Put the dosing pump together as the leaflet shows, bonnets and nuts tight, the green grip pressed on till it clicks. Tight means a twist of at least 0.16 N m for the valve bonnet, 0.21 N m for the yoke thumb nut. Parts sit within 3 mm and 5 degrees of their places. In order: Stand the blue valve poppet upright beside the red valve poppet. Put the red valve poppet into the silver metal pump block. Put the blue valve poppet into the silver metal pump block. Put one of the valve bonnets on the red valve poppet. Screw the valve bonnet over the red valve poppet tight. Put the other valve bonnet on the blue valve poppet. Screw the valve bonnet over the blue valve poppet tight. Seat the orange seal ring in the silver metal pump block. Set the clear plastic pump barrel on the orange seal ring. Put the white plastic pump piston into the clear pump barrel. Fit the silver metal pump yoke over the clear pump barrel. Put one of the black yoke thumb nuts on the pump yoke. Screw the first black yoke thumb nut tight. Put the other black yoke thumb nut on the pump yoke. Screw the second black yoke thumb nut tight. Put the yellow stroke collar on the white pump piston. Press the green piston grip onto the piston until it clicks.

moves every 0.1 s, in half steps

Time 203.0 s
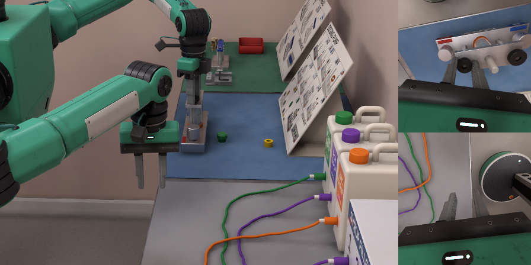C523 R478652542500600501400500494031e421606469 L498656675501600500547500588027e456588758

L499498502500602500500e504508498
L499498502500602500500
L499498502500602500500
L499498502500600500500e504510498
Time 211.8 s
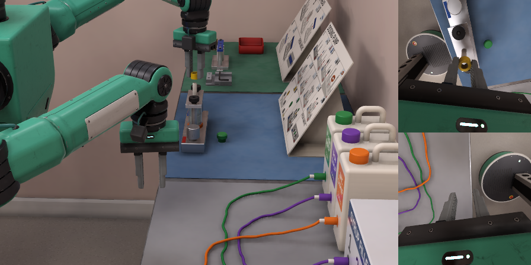C523 R478651543500600501400500494031e421606469 L499642686500600500589499454023e448589764

hold
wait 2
L497500500
L497506500
L497510500
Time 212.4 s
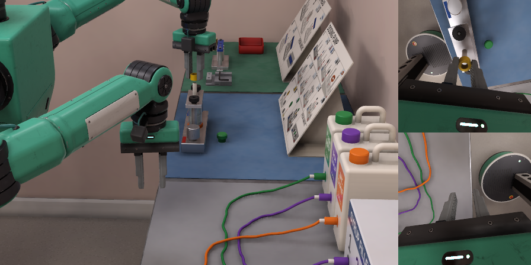C523 R478652543500600501400500494031e421606469 L499643686501600500589499454023e447590765

L497510500
L497508500
L497508500
L497510500
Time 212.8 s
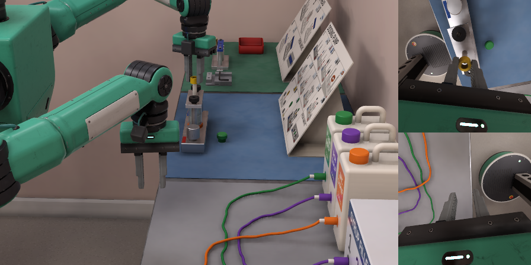C523 R478652543500600501400500494031e421606469 L499645686501600500589499454023e448591765

L499510502
L499506502
hold
hold
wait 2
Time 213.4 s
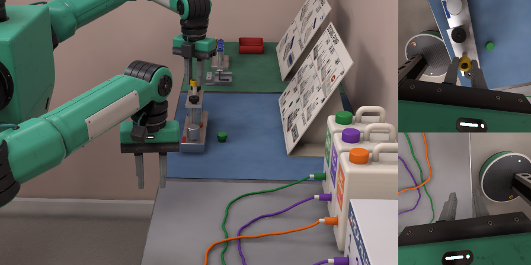C523 R478652543500600501400500494031e421606469 L499647686500600500589499454023e448591765

L497508500
L497518500
L497530500e505504497
L497534500
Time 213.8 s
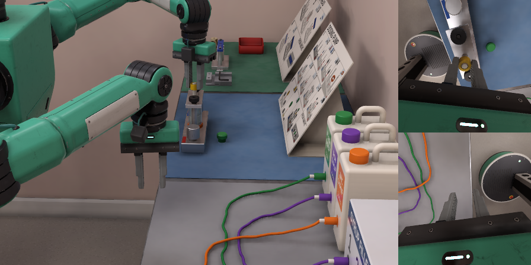C523 R478652543500600501400500494031e421606469 L499651686500600500589499454023e448592765

L497530500
L497522500
hold
hold
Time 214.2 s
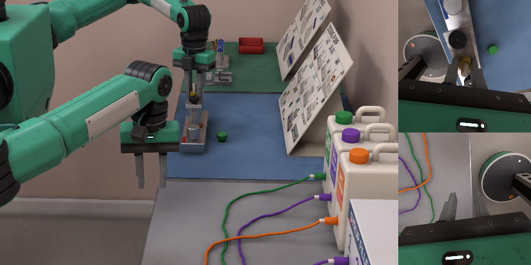C523 R478652543500600501400500494031e421606469 L499656686501600500589499454023e448594765

hold
hold
L499500502500500500512
hold
hold
